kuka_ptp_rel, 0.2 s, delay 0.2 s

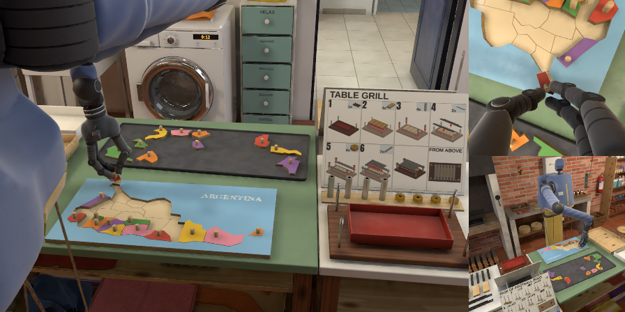R joints 85 21 -117 102 -74 -8 74, 647 -97 871, -7 -17 -98, -13 98 -16, 1, tips 0 -14 177, 15 13 179, -15 8 177. Torso joints 875. Base. Camera -636 -547 1670, 86 5 -50, 5 -100 -2

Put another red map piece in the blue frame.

PTP_REL {A1 -0.43, A2 -0.16, A3 -0.10, A4 -0.43, A5 0.21, A6 -0.28, A7 -0.20}
GRIP(0.0)
